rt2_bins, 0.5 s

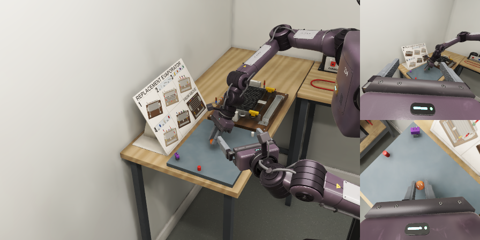R 568 -148 65, 39 22 -89, 49 -87 0, 22. L 457 275 403, 44 -90 -7, -90 -44 -2, 110. Base. Camera 467 1142 1045, 15 -82 -56, -99 -15 -5

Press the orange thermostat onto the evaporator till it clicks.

0 127 69 169 128 128 70 255 128 128 128 128 128 128 0 128 128 128
